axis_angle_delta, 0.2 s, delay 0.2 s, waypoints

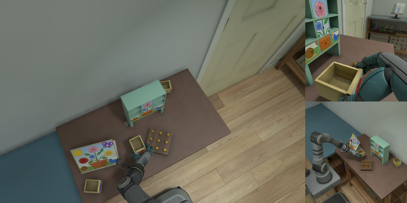R 452 -6 101, 66 -1 -75, -1 -100 1, 48, tips 13 8 105, 20 68 105, 5 68 105. Base. Camera 247 62 1098, 35 -20 -91, -46 -89 2

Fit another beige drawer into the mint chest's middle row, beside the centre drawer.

position: 5.4 -4.6 5.8; rotation: 0.46 -0.26 0.85 1.2; gripper: 3.3; thumb: 0.1 2.1 -0.3; index: -0.1 -1.1 -0.1; middle: 0.0 -1.0 -0.2
base: 0.0 0.0 0.0
